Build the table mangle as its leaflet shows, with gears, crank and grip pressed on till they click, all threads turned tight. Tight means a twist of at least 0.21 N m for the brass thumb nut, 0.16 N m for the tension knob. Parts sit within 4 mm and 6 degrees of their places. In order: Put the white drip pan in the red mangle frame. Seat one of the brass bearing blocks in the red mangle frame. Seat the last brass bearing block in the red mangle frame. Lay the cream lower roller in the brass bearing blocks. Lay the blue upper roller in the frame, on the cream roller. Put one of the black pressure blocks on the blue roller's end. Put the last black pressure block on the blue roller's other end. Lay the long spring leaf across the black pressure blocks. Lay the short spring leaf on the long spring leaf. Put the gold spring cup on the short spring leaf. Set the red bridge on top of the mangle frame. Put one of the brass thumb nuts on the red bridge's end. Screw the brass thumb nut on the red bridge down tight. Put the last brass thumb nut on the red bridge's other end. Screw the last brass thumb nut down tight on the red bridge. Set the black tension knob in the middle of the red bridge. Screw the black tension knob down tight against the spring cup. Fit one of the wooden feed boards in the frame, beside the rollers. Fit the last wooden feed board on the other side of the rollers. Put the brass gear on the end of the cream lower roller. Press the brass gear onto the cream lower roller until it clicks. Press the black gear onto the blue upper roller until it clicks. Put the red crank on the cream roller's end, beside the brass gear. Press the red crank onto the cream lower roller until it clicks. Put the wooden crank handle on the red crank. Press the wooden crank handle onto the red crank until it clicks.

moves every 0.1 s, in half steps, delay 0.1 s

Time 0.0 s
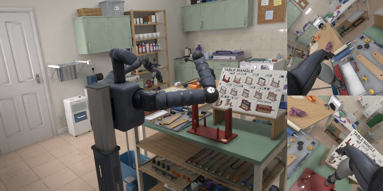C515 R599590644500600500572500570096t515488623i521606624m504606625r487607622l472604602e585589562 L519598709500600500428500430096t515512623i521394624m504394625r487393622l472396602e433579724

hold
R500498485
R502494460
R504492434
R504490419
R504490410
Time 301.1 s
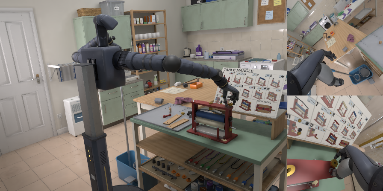C515 R624615595500600499595500532021t515522624i515572626m506544574r490541566l479539559e534541554 L441546774500600500426500433075t515498625i524408625m506408626r490460566l479460559e353538764

R500500500500442500500
R501500503500442500500
R501498503501456498500
R499498502501478498500
hold
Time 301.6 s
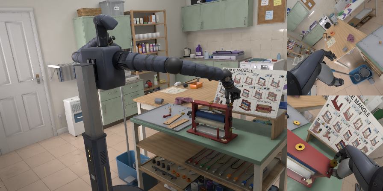C515 R625615595500600500568500573021t515522624i515572626m506544574r490541566l479539559e537544558 L441546774500600500426500433075t515498625i524408625m506408626r490460566l479460559e353538764

R498500499
Rt500501500i500498500
R500500500500498500500t500505500i500493500
R500500500500494500500
Rt500505500i500493500
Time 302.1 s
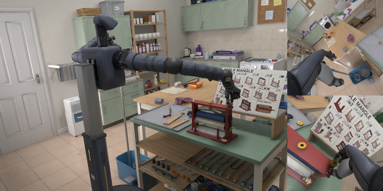C515 R625615595501600500566500575019t515523624i515570626m506544574r490541566l479539559e537545558 L441546774500600500426500433075t515498625i524408625m506408626r490460566l479460559e353538764

R500500500500502500500t500505500i500498499
R500500500500520500500t500505500
R499502497500542500500t501504499i501492498r500500499
R498500499500556500500t502511497i502485497m500500497r500500497l500501498
R498500499500560500500t503517495i503479494l501500497
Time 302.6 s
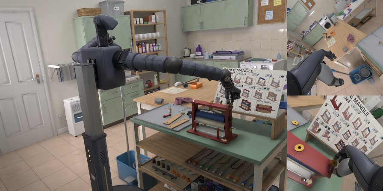C515 R625615595500600500575500566012t514528625i515567625m506544574r490541566l479539559e535543557 L441546774500600500426500433075t515498625i524408625m506408626r490460566l479460559e353538764

R500500500500560500500t503517494i504478493m500500497r500500497l501501497
R498500499500558500500i503479493m500500497r500500497l501501498
R498500499500558500500m500500497r500500497l501501498
R498500499500566500500t503517495m500500497r500500497l500500498
R498500499500576500500m500500497r500500497l500500498
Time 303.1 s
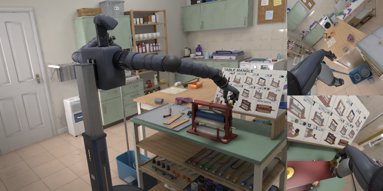C515 R625615595500600500598500517011t514529624i515565626m507544569r490541561l479540555e534541555 L441546774500600500426500433075t515498625i524408625m506408626r490460566l479460559e353538764

R498500499500584500500
R500500500498592499500m500500497r500501497l500501498
R500500500497598501500
R500498500499600502500m500500497l500501498e543530566
R499498502500600500500i503481494m500501498r499501499
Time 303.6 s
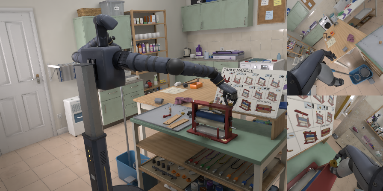C515 R625615595501600500582500442011t515528624i515564626m507544565r490541557l479541552e540547563 L441546774500600500426500433075t515498625i524408625m506408626r490460566l479460559e353538764

R499498502500600500500
R497498501499598502500t502511497i502490497
R497498501499590502500t501501500i500499500m500499501r501499500
R499500502499580502500t501499500i500502500l500500501
R499500502499552502500t501498500i500503500
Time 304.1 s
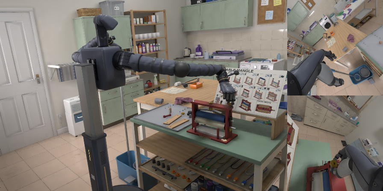C515 R625615595501600500506500400013t514527624i515564626m507545563r490542557l478542551e550555585 L441546774500600500426500433075t515498625i524408625m506408626r490460566l479460559e353538764

R497500503499516502500t501497500i500503500
R498498499500472500500t501494500i500506500m500500502r500500502l500499501
R499500497500436500500t501497500i500506499m500500506r500498503l501498503
R497500497500416500500i500504499m500499507r499499505l500500503e470478402
R496500498501406503500i500501500m499500506l500500504
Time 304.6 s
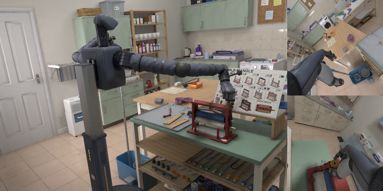C515 R625615595501600499507499400021t515521624i515572626m507544566r491541558l478540553e551555586 L441546774500600500426500433075t515498625i524408625m506408626r490460566l479460559e353538764

R498500499501402503500i500499500m499500504l500500503
R499500502500402500500m500500503r500500502
R499498502500402500500m500500502r500500502l500500502
R500498500502400501500r500500502
R501498498502404501500r500500502l500500501
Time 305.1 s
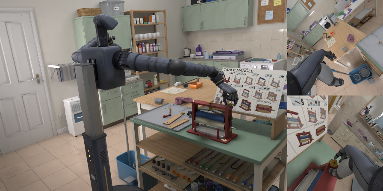C515 R625615595500600499582499443021t515522624i515572625m506543574r490540563l478540558e540547563 L441546774500600500426500433075t515498625i524408625m506408626r490460566l479460559e353538764

R501500498502414501500r500500502
R501500498502422501500
R503498499503430499500l501499501
R503498499503438499500
R503498499501442498500
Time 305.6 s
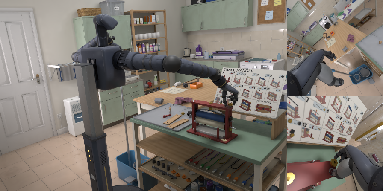C515 R624615595499600499598501518021t515522624i515572625m506543574r490540566l478540559e534541555 L441546774500600500426500433075t515498625i524408625m506408626r490460566l479460559e353538764

R503498499500442500500
R503500499500442500500
R502500501500442500500
R499500502503450499500
R499500502503470499500
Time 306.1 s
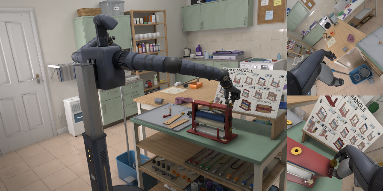C515 R625615595500600499575501566021t515522624i515572625m506543574r490540566l479539559e536544557 L441546774500600500426500433075t515498625i524408625m506408626r490460566l479460559e353538764

R500500500500490500500
hold
hold
R500498500500492500500t500505500i500496500
R500500500500486500500
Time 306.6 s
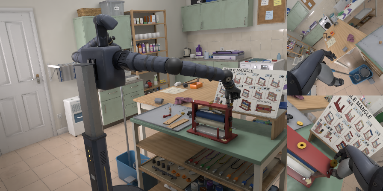C515 R625615595500600500566500575021t515522624i515572625m506543574r490540566l479539559e537545559 L441546774500600500426500433075t515498625i524408625m506408626r490460566l479460559e353538764

R500500500500492500500i500496500
R500500500500506500500t500504500i500496500
R498500499500530500500t500504500i500496500
R498500499500550500500t500499500i500496500
R498500499500560500500t500501500i500499500
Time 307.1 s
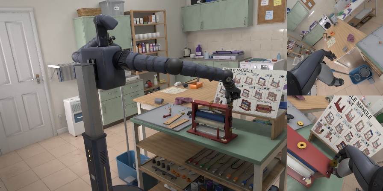C515 R625615595500600500569500572013t515527625i515567625m506543574r490540566l479539559e536545558 L441546774500600500426500433075t515498625i524408625m506408626r490460566l479460559e353538764

R500500500500560500500t501508498i501491498m500500499r500501499l500500499
R501500498500560500500t501514496i501486496m500500497r500500497l500500497
R501500498500560500500t501509498i501490497l501500497
R501498498500562500500t501507498i501492498m500500497r500500497
R501498498498570499500m500500497r500500497l501501498
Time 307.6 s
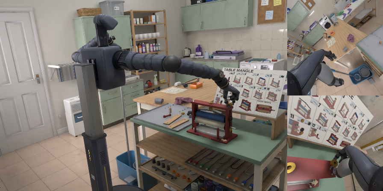C515 R624615595500600500597500526011t515528624i515566625m506543572r490540563l479539557e533541555 L441546774500600500426500433075t515498625i524408625m506408626r490460566l479460559e353538764

R501498498499576497500t500507498m500500497l500500498
R500498500501584498500m500500497r500500497l500500498
R501498498501594498500m500500497r500500497l500500498e538526544
R501498498500600500500t500508498i500491497m500500497l500501498
R501498498498600499500t501509498i501490497m500500497r500501498l500501498
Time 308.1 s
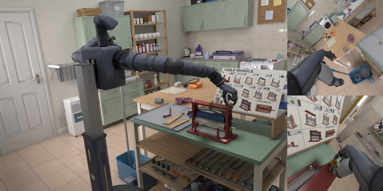C515 R625615595500600501589500454012t515528624i516567625m506544567r490540559l479540554e538546560 L441546774500600500426500433075t515498625i524408625m506408626r490460566l479460559e353538764

R498498499498600499500t501512497i501490497l500501498
R498498499500600500500t501512497i501491498e547528592
R498498499499596502500t500505499i500496499l501500500
R498498499499586502500t500499500i500501500m500500501r500499501l500499501
R498498499500572500500t500498500i500502500
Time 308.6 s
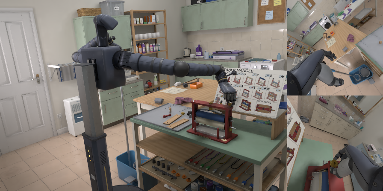C515 R625615595501600500517500401013t515527624i515566625m506543564r490541558l479541552e550554582 L441546774500600500426500433075t515498625i524408625m506408626r490460566l479460559e353538764

R496498500500542500500t501497500i500503500l500500501
R497500501498506499500t501497500i500503500
R499500497498462499500
R501500498500430500500
R500500496499414502500m500500502r500500501l500500501
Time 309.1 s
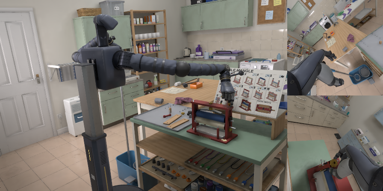C515 R625615595501600500495500400019t515523624i515570625m506544565r490540559l478540553e552555590 L441546774500600500426500433075t515498625i524408625m506408626r490460566l479460559e353538764

R499500497499406502500t500499500m500500505r500500502l500500502e464470406
R498500499502400501500i500501500m500500506r500501505
R497500501502400501500m500500506r500500505
R497500501500400500500m500499503r500501503l500500502
R500500500502402501500m500500502r500500502
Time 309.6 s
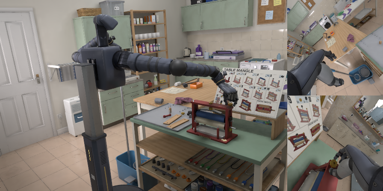C515 R625615595500600499573499432020t515522624i515571625m506543571r491540563l478540555e542548566 L441546774500600500426500433075t515498625i524408625m506408626r490460566l479460559e353538764

R501500498502408501500m500501502r500500502
R501500498502414501500l500500502
R500500500502422501500
R503498499503432499500l501499503
R503498499503440499500
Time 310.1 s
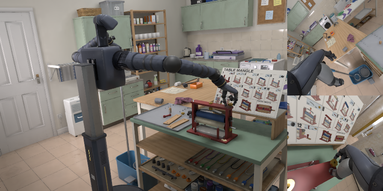C515 R624616595499600499600501508021t515522624i515571625m506544574r491540566l478540558e534542555 L441546774500600500426500433075t515498625i524408625m506408626r490460566l479460559e353538764

R501498498501442498500
R501500498500442500500
R503500499500442500500
R502500501500440500500
R499498502501454498500
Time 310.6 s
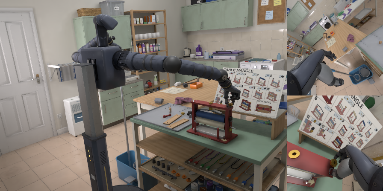C515 R625615595500600499581501559021t515522624i515571625m506544574r491540566l479539560e535543556 L441546774500600500426500433075t515498625i524408625m506408626r490460566l479460559e353538764

R498498504503476499500
hold
hold
hold
R500500500500472500500
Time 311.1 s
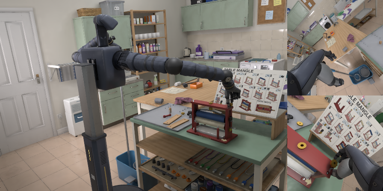C515 R625615595501600500566499575021t515522624i515571625m506544574r491540566l479539560e537545558 L441546774500600500426500433075t515498625i524408625m506408626r490460566l479460559e353538764

R500502500500446500500t500504500i500497500
R502500501500458500500t500505500i500496500
R502500501
Rt500504500i500496500
Rt500501500i500496500
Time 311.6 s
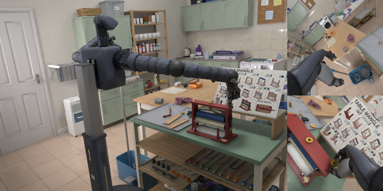C515 R625615595501600500544500590015t515526624i516568625m506544574r491540566l479539560e541549564 L441546774500600500426500433075t515498625i524408625m506408626r490460566l479460559e353538764

Rt500499500i500496500
Rt500503499
Rt501511497i501490497m500500497r499501498l500500498
Rt501517495i502484494r500500497
Rt501518495i502483494m500500497l500500497
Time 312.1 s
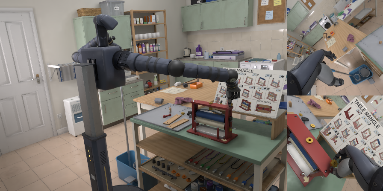C515 R625615595501600500544500590012t515528624i515566625m506544574r490540566l479539559e541549564 L441546774500600500426500433075t515498625i524408625m506408626r490460566l479460559e353538764

Rm500500497r500500497
R500498500500504500500m500500497r500500497l501501498
R500498500500510500500m500500497r500500497l501501498
R500500500500534500500m500500497r500500497l500501498
R501500498500558500500
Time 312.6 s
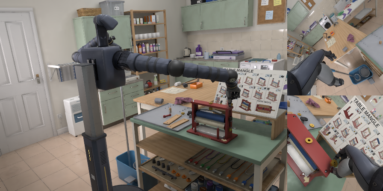C515 R625615595500600500547500588011t515529624i515565625m507544569r490540561l479540555e540549563 L441546774500600500426500433075t515498625i524408625m506408626r490460566l479460559e353538764

R499500497500570500500m500500497r500501497l500500498
R499500497500566500500
R501500498500562500500i503483495m500500497l500501498
R501500498500560500500m500501498r499501499l500501498
R498500499501560498500
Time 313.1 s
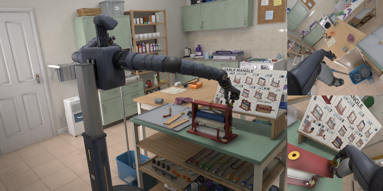C515 R625615595500600500587501549011t514529624i515565625m507544564r491541557l479541553e534542555 L441546774500600500426500433075t515498625i524408625m506408626r490460566l479460559e353538764

R500500500501562498500
R501500498500564500500t503516495r500501499
R501500498500568500500
R501500498500584500500
R501500498500600500500e538526544
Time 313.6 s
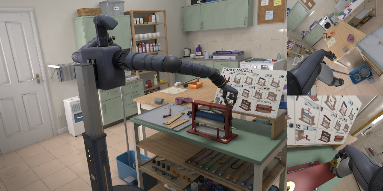C515 R625615595500600500600500493011t515529624i516565625m507545563r490542556l478542551e535543556 L441546774500600500426500433075t515498625i524408625m506408626r490460566l479460559e353538764

R501500498498608499500
R500498500498608499500
R500500500500608500500
R500500500500608500500t501513496i501488496e547530599
R498498499499600502500t501505499i500496499
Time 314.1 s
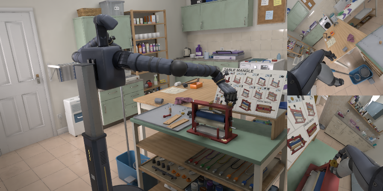C515 R625615595501600500550500414011t515528624i516564625m507545563r490542556l478542551e545551572 L441546774500600500426500433075t515498625i524408625m506408626r490460566l479460559e353538764

R498498499499590502500t501500500i500501500
R498500499500568500500t501498500i501502500
R497500501500536500500t501498500i501504500
R498500499500494500500t501497500i500504500
R499500497500450500500
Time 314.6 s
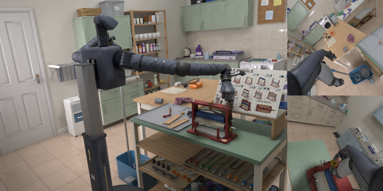C515 R625615595500600500483500401015t515526624i516568625m507545563r490542556l478542551e553555595 L441546774500600500426500433075t515498625i524408625m506408626r490460566l479460559e353538764

R499500497498424499500t500497500m500499502r500499502l500499501
R499500497500410500500m500499505r500499504l500499503e466474401
R498500499500404500500i499501500m500500506l500499503
R497500501500402500500m500500506r500499506l501499506
R499500502501400503500m499500506r500499505
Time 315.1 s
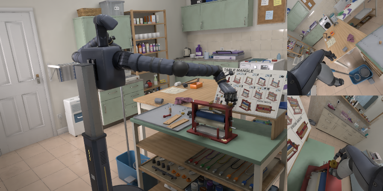C515 R625615595501600499548499412020t515523624i516571625m507544568r490541559l478540554e546551573 L441546774500600500426500433075t515498625i524408625m506408626r490460566l479460559e353538764

R500498500501400503500r500499505
R500498500502402501500r500500502l500500502
R501500498503410499500m500500501r500500502
R501500498503416499500m500500501r500500501l500499501
R501500498502426501500
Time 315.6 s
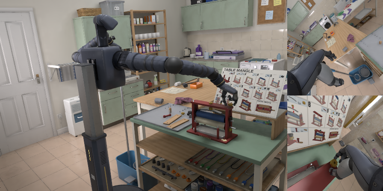C515 R624616595500600499599500484020t515522624i515572625m506544573r490540565l479540559e536543557 L441546774500600500426500433075t515498625i524408625m506408626r490460566l479460559e353538764

R503498499502436501500
R504498500503440499500
R503498499501442498500
R501500498501442498500
R500500500500440500500
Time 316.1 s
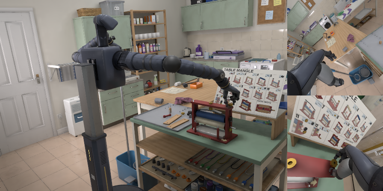C515 R625615595500600500590500543020t515522624i515572625m506544574r490540566l479539560e534542555 L441546774500600500426500433075t515498625i524408625m506408626r490460566l479460559e353538764

R500500500500442500500
R501498503500460500500
hold
hold
hold
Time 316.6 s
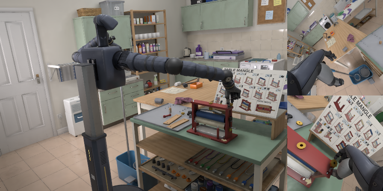C515 R625615595500600499566500575020t515522624i515572625m506544574r490540566l479539560e537545559 L441546774500600500426500433075t515498625i524408625m506408626r490460566l479460559e353538764

R498500499501502498500t500501500i500498500
R498500499501504498500t500504500i500496500
R500500500500506500500i500496500
R500500500500512500500t500503500i500495500
R500500500500530500500t500503500i500495500
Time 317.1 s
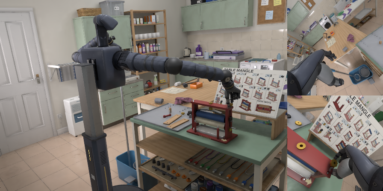C515 R625615595501600500568500573016t515525624i515569625m506544574r490540566l479539560e536545558 L441546774500600500426500433075t515498625i524408625m506408626r490460566l479460559e353538764

R499500497499548502500t500503500i500495500
R498500499500556500500t500503500i499500500
R498500499500558500500t501503499i501494498
R500500500500558500500t502510497i502487496m500500497r500500497l500501498
R501500498500560500500t502516495i503479493l501500497
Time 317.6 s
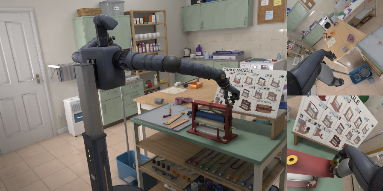C515 R624616595500600500592500540013t515528624i515568626m506544574r490540566l479539560e534542555 L441546774500600500426500433075t515498625i524408625m506408626r490460566l479460559e353538764

R500498500501564498500m500500497r500500497l501501497
R500498500501574498500m500500497r500500497l501501497
R500498500500584500500m500500497r500500497
R500498500500590500500m500500497r500500497l500500498e532520538
R500498500500596500500m500500497r500500497l500500498
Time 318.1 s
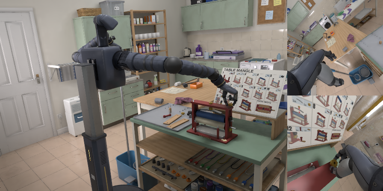C515 R625616595500600500597500476011t515529624i515565625m506544569r490540561l479540555e536544557 L441546774500600500426500433075t515498625i524408625m506408626r490460566l479460559e353538764

R500498500498598499500
R498498499498598499500i503483494m500500497r500501497l500501498
R498498499500598500500
R498498499500596500500t501512497i502488497r500500499
R498498499500588500500t500504499i500497499m500500501r500499501l500499501e540516595
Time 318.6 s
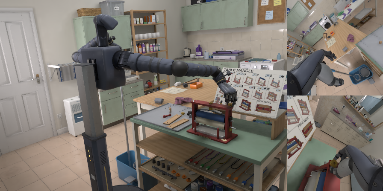C515 R625616595501600500542500409012t515528624i516564625m506544565r490541557l479541552e546552575 L441546774500600500426500433075t515498625i524408625m506408626r490460566l479460559e353538764

R500498500500582500500t500499500i499501500m500500502
R497498501499558502500t500498500i499502500r500500501
R497498501499526502500t502497500i500503500
R500500500498484499500t501497500i500503500
R500500500498444499500
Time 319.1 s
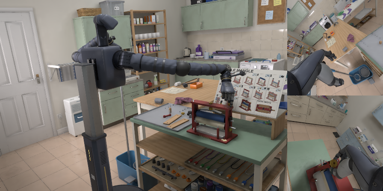C515 R625615595500600500483500401016t515525624i515568625m506544566r491540559l478540553e553555595 L441546774500600500426500433075t515498625i524408625m506408626r490460566l479460559e353538764

R497500497500420500500
R497500497502408501500i500501500m500500503r500500502l500500502
R499500497502402501500t500499500i500501500m500499505l500500503
R500500500500400500500i500501500m500500502r499501504l500500503
R499500502500400500500i500501500m500500502r499500504l500500503
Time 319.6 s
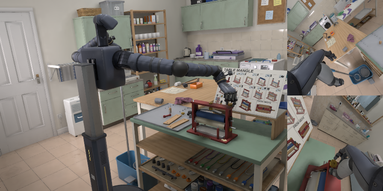C515 R625616595500600500552500414019t515523624i515571625m506544569r491540560l478540555e545551572 L441546774500600500426500433075t515498625i524408625m506408626r490460566l479460559e353538764

R499500502502402501500m500500502r500500504
R500498500502404501500m500500502r500500502l500500502
R501498498502410501500m500500502r500500502
R501500498502418501500m500500502
R503500499503428499500m500500502
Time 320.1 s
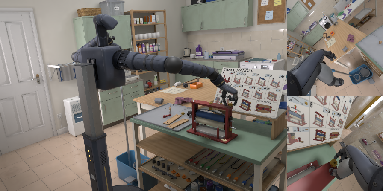C515 R624616595499600499599501487020t515522624i515572625m506543572r490540565l478540558e535543557 L441546774500600500426500433075t515498625i524408625m506408626r490460566l479460559e353538764

R503500499501436498500l501499501
R503500499501440498500
R501498498502442501500
R501498498500442500500
R500500500500442500500m500500501
